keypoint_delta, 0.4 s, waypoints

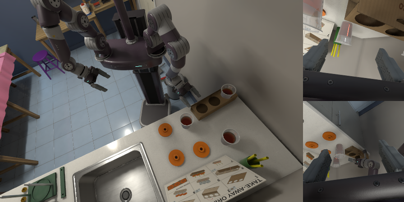R -408 651 541, 53 85 -1, 2 -1 100, 94. L 129 852 472, 58 50 -64, 72 6 69, 94. Base. Camera 998, -16 85 50, 98 18 0

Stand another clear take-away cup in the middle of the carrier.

R498500499501501501501500501 L414476455479509465449519503 B500500500
